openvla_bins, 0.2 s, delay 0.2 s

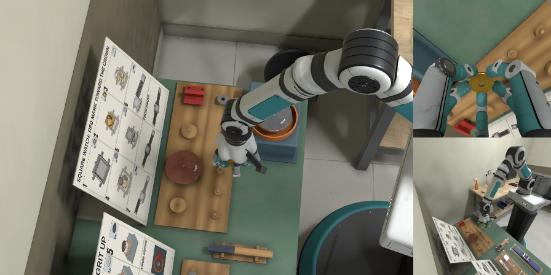R 74 61 1822, 1 43 90, -96 -24 12, 32, tips 0 -24 146, 22 -7 146, 14 19 146, -15 19 146, -23 -8 146. Base. Camera 1778, -1 -43 -90

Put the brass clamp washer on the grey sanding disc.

147 99 124 128 130 136 27 128 128 128 128 128 128 128 128 128 128 128 128 128 128 128 128 128 128
